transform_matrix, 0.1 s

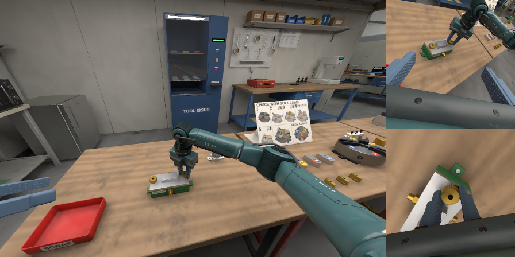R 522 -66 72, 0 0 -100, -68 -73 0, 28. L 352 240 276, 54 -75 -39, -67 -66 34, 110. Base. Camera 118 -19 505, 87 -18 -46, -21 -98 0
right matrix: 0.730 -0.684 0.005 0.522 -0.684 -0.730 0.002 -0.066 0.002 -0.004 -1.000 0.072; gripper: 0.028
left matrix: 0.506 -0.674 0.539 0.352 -0.080 -0.659 -0.748 0.240 0.859 0.335 -0.387 0.276; gripper: 0.110
base: 0.000 0.000 0.000

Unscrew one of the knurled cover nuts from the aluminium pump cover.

right matrix: 0.965 -0.261 0.003 0.524 -0.261 -0.965 0.004 -0.067 0.002 -0.004 -1.000 0.072; gripper: 0.000
left matrix: 0.506 -0.673 0.539 0.352 -0.080 -0.659 -0.748 0.240 0.859 0.336 -0.387 0.276
